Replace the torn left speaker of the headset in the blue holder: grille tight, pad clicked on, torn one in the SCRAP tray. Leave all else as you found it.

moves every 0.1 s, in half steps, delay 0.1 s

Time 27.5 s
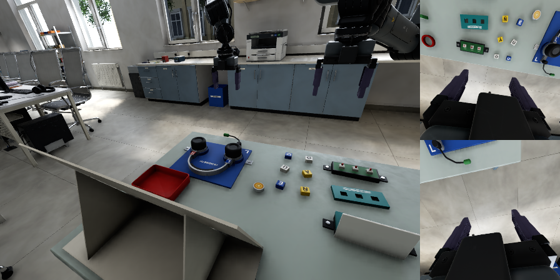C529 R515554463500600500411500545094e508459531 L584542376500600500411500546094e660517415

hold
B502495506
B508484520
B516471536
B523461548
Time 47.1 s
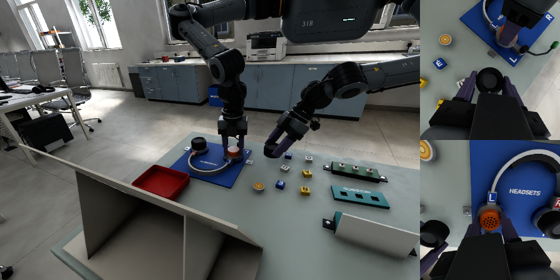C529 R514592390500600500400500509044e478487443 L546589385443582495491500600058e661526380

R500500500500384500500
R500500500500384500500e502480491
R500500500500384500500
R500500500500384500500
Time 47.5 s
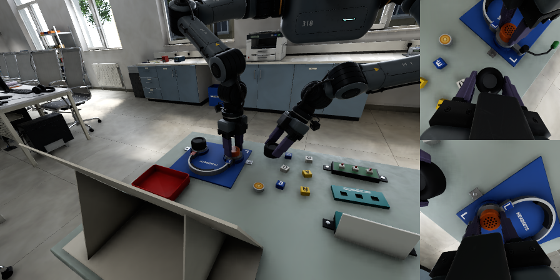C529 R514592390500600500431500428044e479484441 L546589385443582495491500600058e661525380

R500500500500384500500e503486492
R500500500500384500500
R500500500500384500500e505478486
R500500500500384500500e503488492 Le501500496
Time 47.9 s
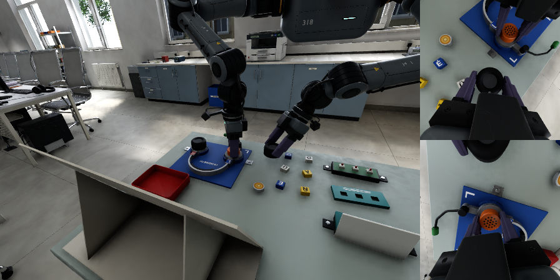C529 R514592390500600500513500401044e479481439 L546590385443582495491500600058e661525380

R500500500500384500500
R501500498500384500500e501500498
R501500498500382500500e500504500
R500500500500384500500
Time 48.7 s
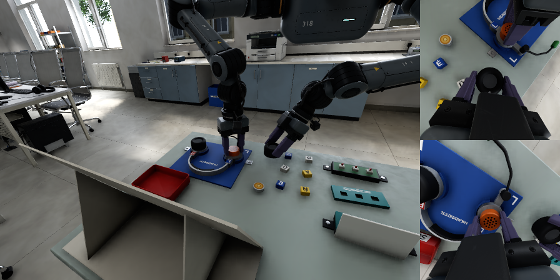C529 R514592390500600500594500535044e479479439 L546589385443582495491500600058e661525380

R500500500500384500500
R500500500500384500510e501502498
R500500500500384500500
R500500500500392500500
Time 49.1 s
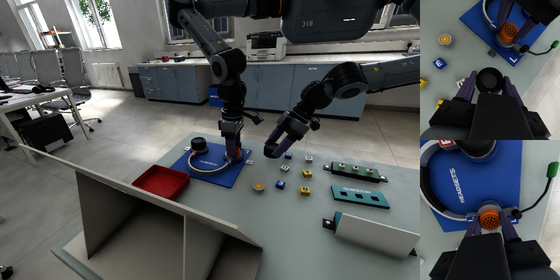C529 R514592390500600500531500595044e480478438 L546590385443582495491500600058e661525380

R500500500500432500500
R500500500
hold
hold
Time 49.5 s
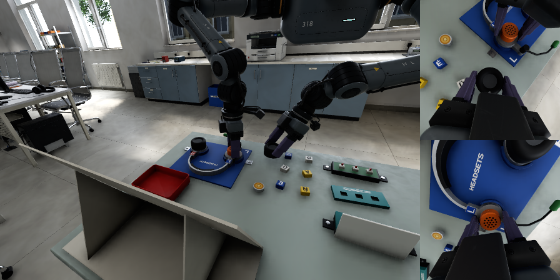C529 R514592390500600500490500600054e480477437 L546589385443582495491500600058e661525380

hold
R500500500500500500500
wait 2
R500500500500550500500
R500500500500598500500
R500500500500612500500
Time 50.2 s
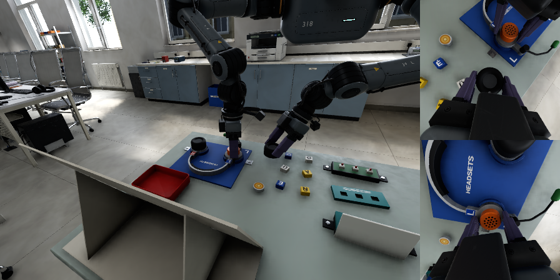C529 R514592390500600500517500599054e480478438 L546589385443582495491500600058e661525380

R500500497500614500500
R498500499500616500500
R499500502500614500500e499510504
R502502501500614500500
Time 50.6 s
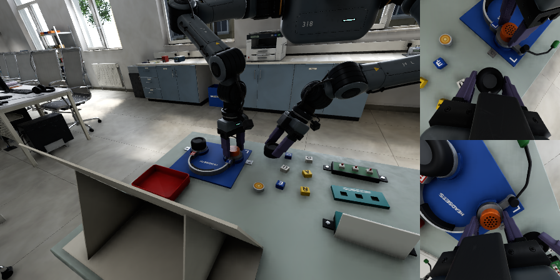C529 R514592390500600500592500540054e478483441 L546589385443582495491500600058e661525380

R501500498500614500500
R500500500502614501500
R500500500500614500500
R500500500500614500500
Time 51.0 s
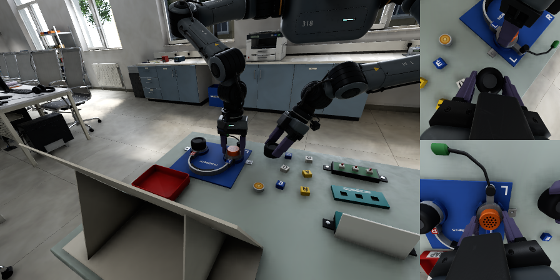C529 R514592390500600500593500464054e478485442 L546589385443582495491500600058e661525380

R499500502500614500500e500508503
R500500500500614500500
R500500500500614500500
R500502500500614500500
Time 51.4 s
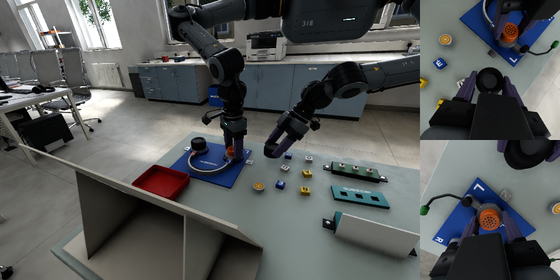C529 R514592390500600500532500405054e478488444 L546589385443582495491500600058e661525380

R500500500500614500500
R500500500500614500500
R500500500500616500500e502508501
R500500500501614498500
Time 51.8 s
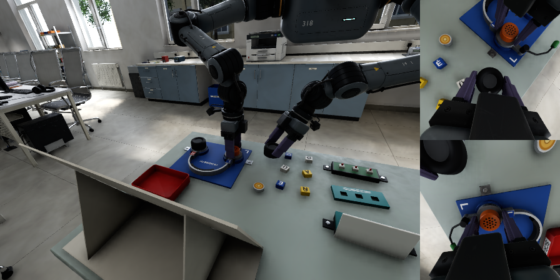C529 R514592390500600499446499416054e478492446 L546589385443582495491500600058e661525380

R500500500501614498500
R499502502502616501500
R500500500500614500500e500508503
R501500498500614500500
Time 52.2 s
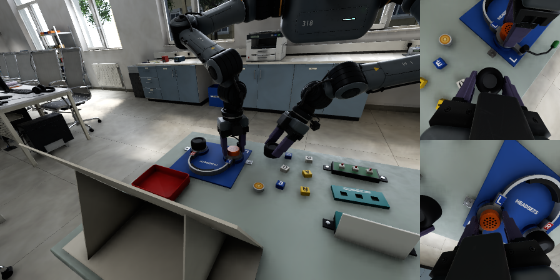C529 R514592390500600500401500489054e478495447 L546590385443582495491500600058e661525380

R500498500500606500482
R502500501500564500500
R500500500500522500500
hold
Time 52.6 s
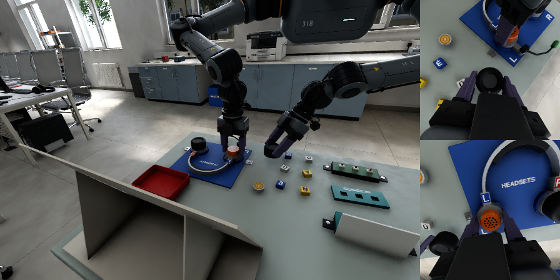C529 R514592390500600500412500548048e478497447 L546589385443582495491500600058e661525380

hold
hold
R500500500500490500491
R500500500500448500500
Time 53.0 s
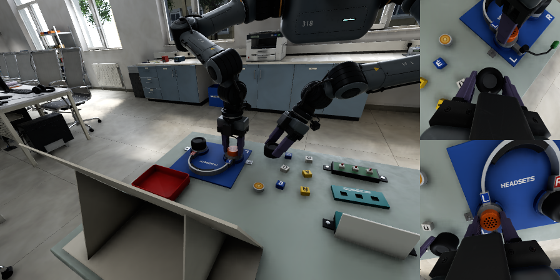C529 R514592390500600500412500548044e478497447 L546589385443582495491500600058e661525380

R500500500500406500500
R500500500500388500500e498486496
R500500500500384500500
R500500500500384500500
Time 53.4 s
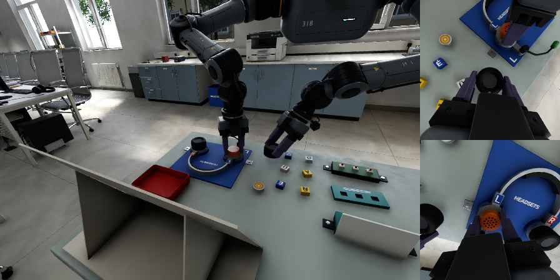C529 R514592390500600500402500479044e478495447 L546589385443582495491500600058e661525380

R500500500500384500500e498486496
R500500500500384500500
R500500500500384500500e499486494
R500500500500384500500
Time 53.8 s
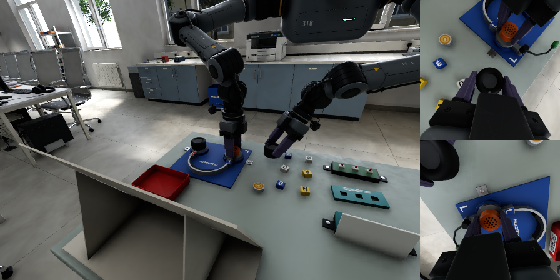C529 R514592390500600500455500411044e478492446 L546589385443582495491500600058e661525380

R500500500500384500500
R500500500500384500500e500484493
R500500500500384500500
R500500500500384500500
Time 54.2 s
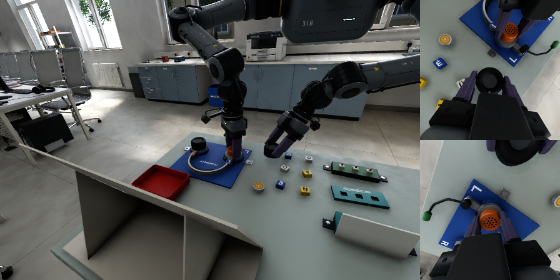C529 R514591390500600500552500415044e478488444 L546589385443582495491500600058e661525380

R500500500500384500500e502484491
R500500500500382500500
R500500500500384500500
R500500500500384500500
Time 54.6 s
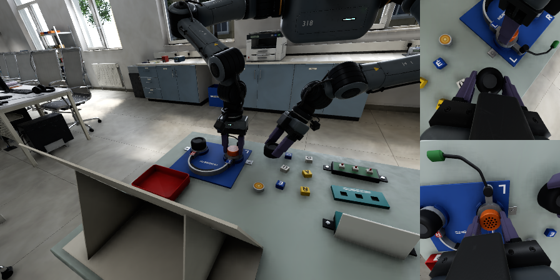C529 R514591390500600500597500477044e478486443 L546589385443582495491500600058e661525380

R501500498500384500500e504484488
R501500498500384500500
R502500501500384500510
R502500501500384500500e505478486
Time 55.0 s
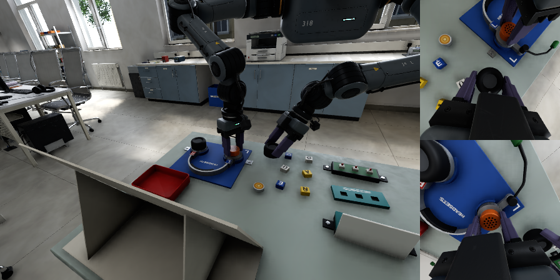C529 R514591390500600500579500561044e479483441 L546590385443582495491500600058e661525380

R501500498500392500500
R501500498500434500500
R500500500500478500500
hold
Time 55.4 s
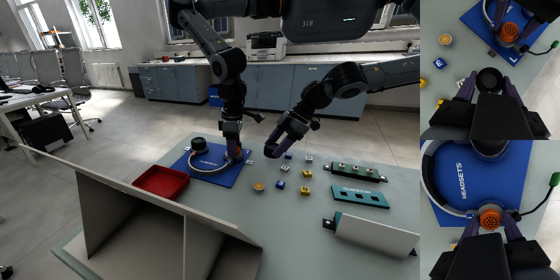C529 R514591390500600500528500596054e479479439 L546589385443582495491500600058e661525380

hold
R500500500
hold
hold
R500500500500550500500
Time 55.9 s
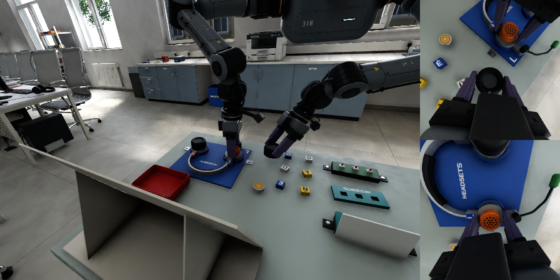C529 R514591390500600500528500596054e479479439 L546589385443582495491500600058e661525380

R500500500500600500500
R500500500500614500500
R500500500500616500500
R500500500500616500500e499512504
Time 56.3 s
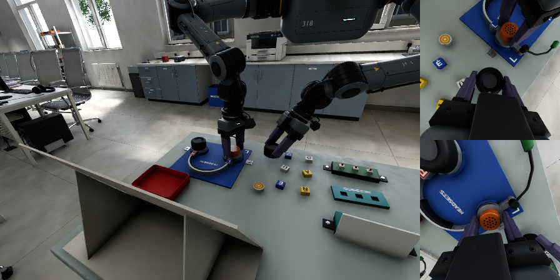C529 R514591390500600500584500555054e479482441 L546589385443582495491500600058e661525380

R500500500500616500500
R500500500500616500500
R500500500500616500500
R500500500500616500500
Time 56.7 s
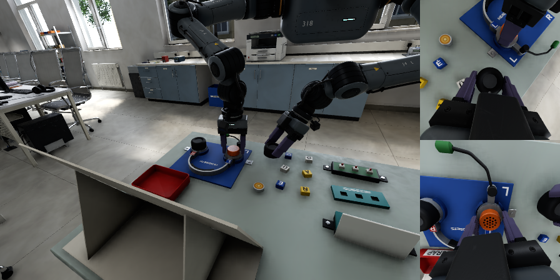C529 R514591390500600500595500469054e478485442 L546589385443582495491500600058e661525380

R500500500500616500500e500510503
R500500500502616501500
R500500500500614500500
R500500500500616500500
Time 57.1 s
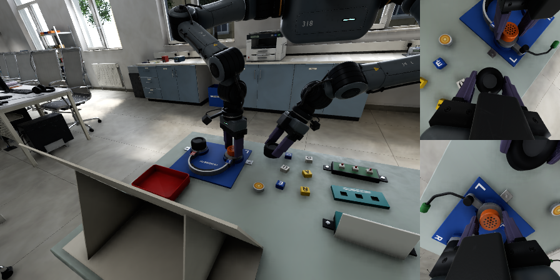C529 R514591390500600500524500403054e478489444 L546589385443582495491500600058e661525380

R499500502500616500500
R501500498500616500500e500508503
R500500500500616500500
R500500500500616500500
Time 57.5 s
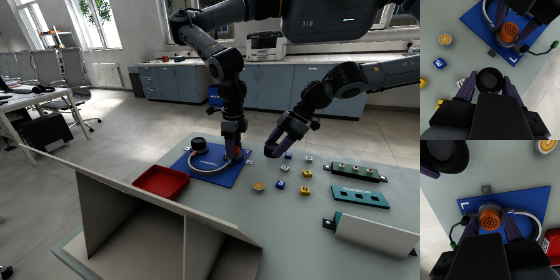C529 R514591390500600500448500414054e478491445 L546589385443582495491500600058e661525380

R500502500500616500500
R500502500501616498500e500506503
R500500500500616500500
R498498499500616500500
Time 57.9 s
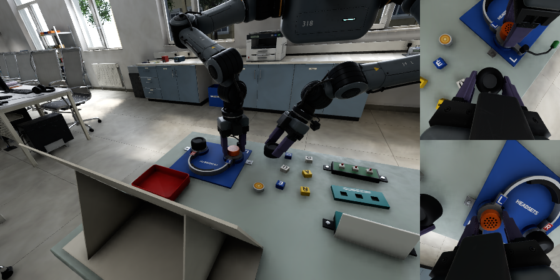C529 R514591390500600500401500487054e478494446 L546589385443582495491500600058e661525380

R502500501500608500482
R500500500500566500500
R501500498500522500500
hold
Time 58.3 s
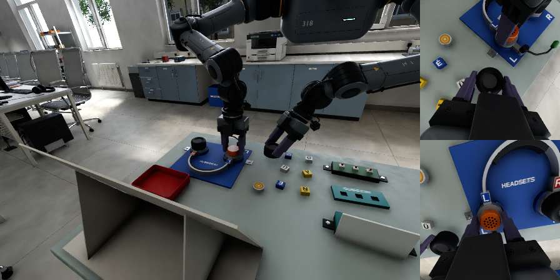C529 R514591390500600500412500548044e478496447 L546590385443582495491500600058e661525380

hold
hold
R500500500500490500492
R500500500500450500500
R500500500500406500500e499488494
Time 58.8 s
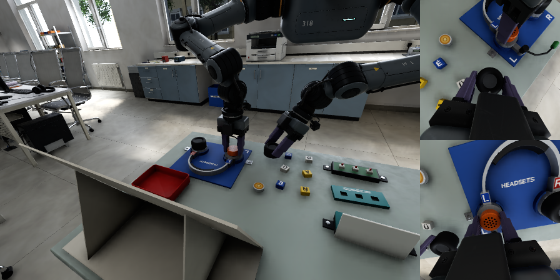C529 R514591390500600500409500541043e478496447 L546589385443582495491500600058e661525380

R500500500500388500500
R500500500500384500500
R500500500500384500500e499486494
R500500500500384500500
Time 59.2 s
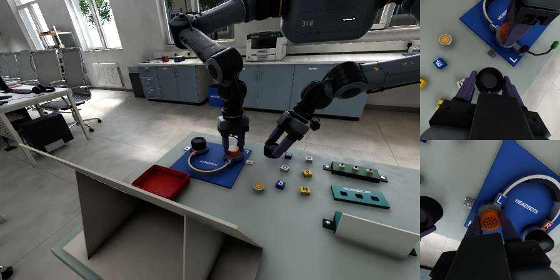C529 R514591390500600500405500468043e478494447 L546589385443582495491500600058e661525380

R500500500500384500500
R500500500500384500500
R500500500500384500500e500486493
R500500500500384500500
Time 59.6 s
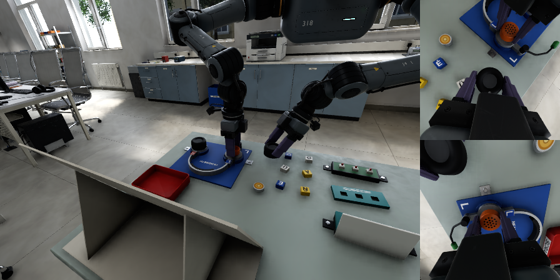C529 R514591390500600500466500406043e478492445 L546589385443582495491500600058e661525380

R500500500500384500500
R500500500500384500500e500480490
R500500500500384500500
R500500500500384500500
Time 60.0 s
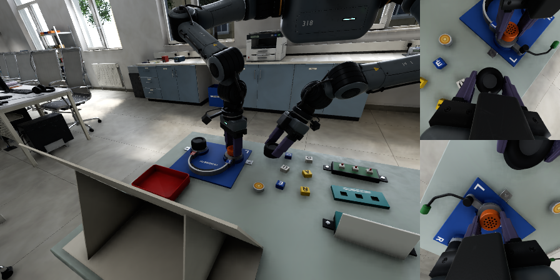C529 R514591390500600500552500414043e478488444 L546590385443582495491500600058e661525380

R500500500500384500500
R500500500500382500500
R500500500500384500500e503480490
R500500500500384500500
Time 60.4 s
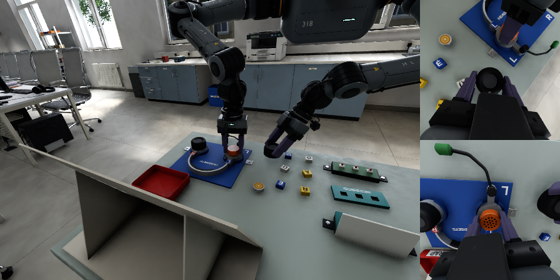C529 R514591390500600500599500488043e478485442 L546589385443582495491500600058e661525380

R500500500500384500500
R502500501500384500500
R502500501500384500500
R501500498500384500510e505478486
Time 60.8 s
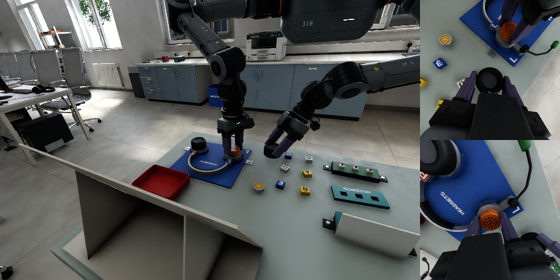C529 R514591390500600500572500570043e479481440 L546589385443582495491500600058e661525380

R501500498500384500500
R501500498500392500500
R500500500500434500500
R500500500500478500500
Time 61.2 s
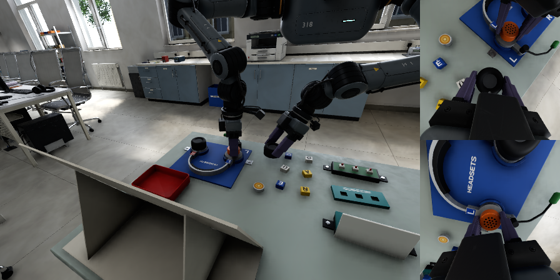C529 R514591390500600500493500600043e480477438 L546589385443582495491500600058e661526380

R500500500
hold
R500500500
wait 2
R500500500500548500500
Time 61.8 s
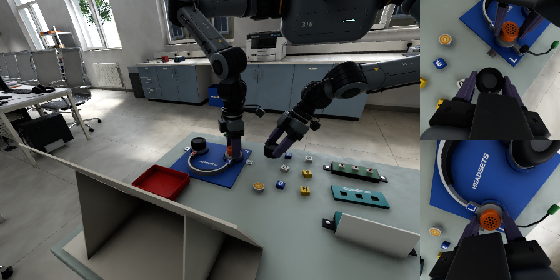C529 R514591390500600500483500599053e480477438 L546589385443582495491500600058e661526380

R500500500500598500500
R500500500500614500500
R500500500500614500500e498512506
R500500500500614500500
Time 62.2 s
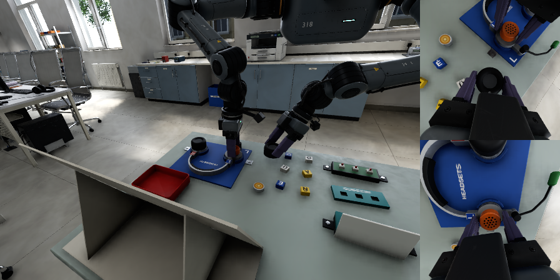C529 R514591390500600500541500591053e479480440 L546589385443582495491500600058e661526380

R498500499500614500500
R500502500500614500500
R500500500500612500500
R500500500500612500500e498508506
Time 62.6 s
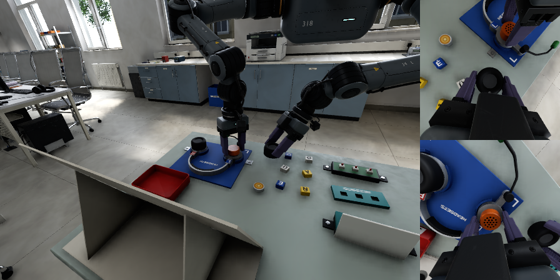C529 R514591390500600500596500526053e478484441 L546589385443582495491500600058e661525380

R500500500500614500500
R500500500500614500500
R500500500502614501500
R500500500502614501500
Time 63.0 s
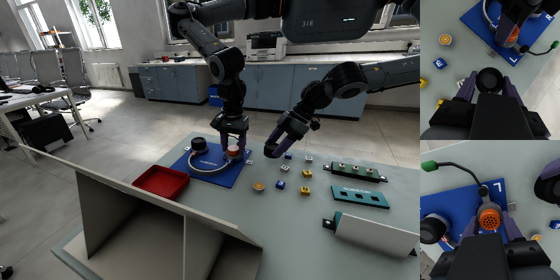C529 R514591390500600500582500443053e478487443 L546589385443582495491500600058e661525380

R501500498500614500500
R500500500500614500500e499506504
R500500500500614500500
R500500500500612500500
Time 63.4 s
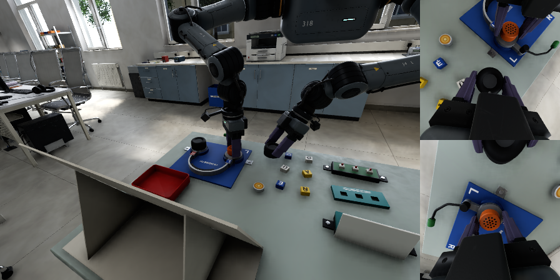C529 R514591390500600500508500400053e478489445 L546589385443582495491500600058e661525380

R500502500500614500500
R500500500502614501500
R500500500502606501482e502508501
R500500500500564500500
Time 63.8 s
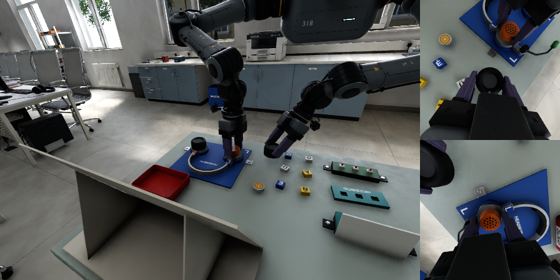C529 R514591390500600500428500430053e478493446 L546590385443582495491500600058e661525380

R500500500500520500500
hold
R500500500500500500500
hold
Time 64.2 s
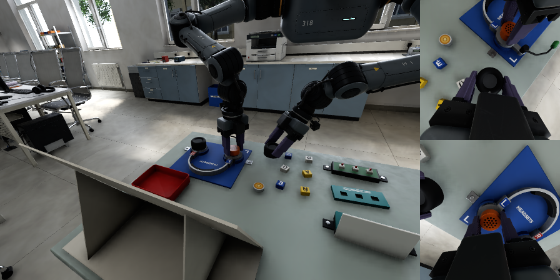C529 R514591390500600500411500454044e478493446 L546590385443582495491500600058e661525380

R500500500500492500500
R500500500500450500500
R500500500500406500500
R500500500500388500500e499488494
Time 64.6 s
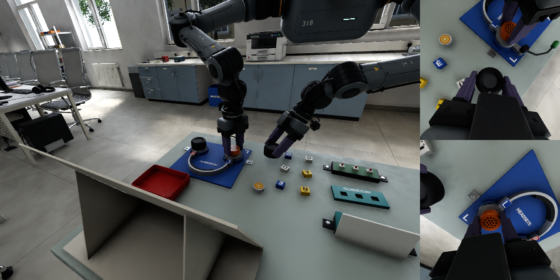C529 R514591390500600500420500440043e478493446 L546589385443582495491500600058e661525380

R500500500500386500500
R500500500500386500500
R500500500500384500500e499484494
R500500500500384500500
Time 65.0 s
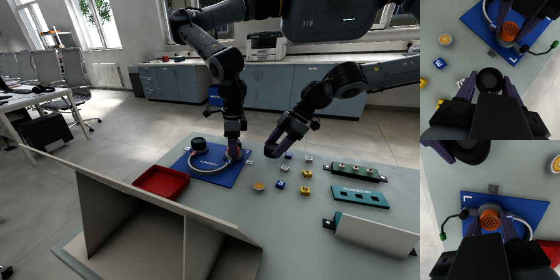C529 R514591390500600500495500400043e478491445 L546589385443582495491500600058e661525380

R500500500500384500500
R500500500500384500500e500484493
R500500500500386500500
R500500500500386500500
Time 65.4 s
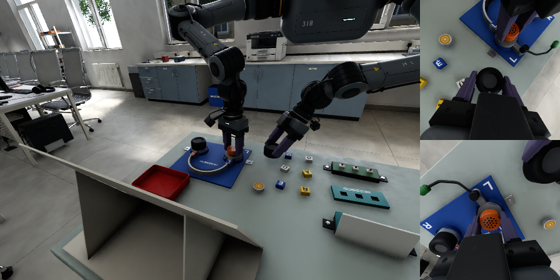C529 R514591390500600500575500434043e478487443 L546590385443582495491500600058e661525380

R500500500501384498500
R500500500501384498500e503480490
R501500498500384500500
R501500498500386500500
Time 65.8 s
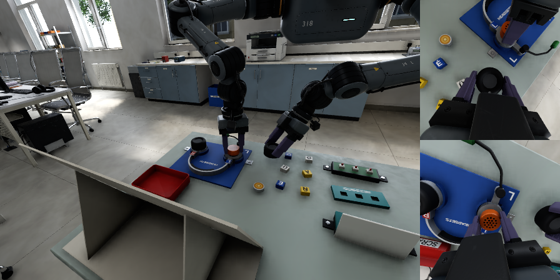C529 R514591390500600500599500517043e478484442 L546589385443582495491500600058e661525380

R503500500500386500500
R502500501500384500500
R500498500500384500500e503482492
R500498500500384500500
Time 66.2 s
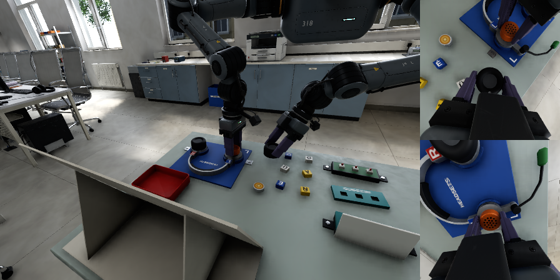C529 R514591390500600500549500587043e479481440 L546589385443582495491500600058e661525380

R500496500501394498500e503480492
R500488500501434498500
R500482500500478500500
R500486500
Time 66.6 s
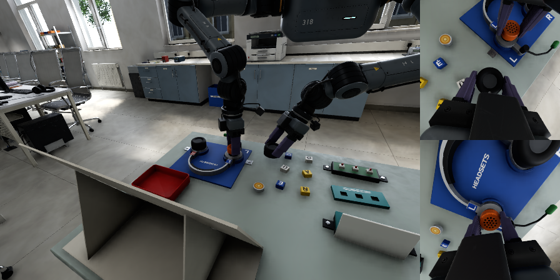C529 R514589390500600500478500597043e479476439 L546589385443582495491500600058e661524380

hold
R500500500
hold
R500498500
R498484499
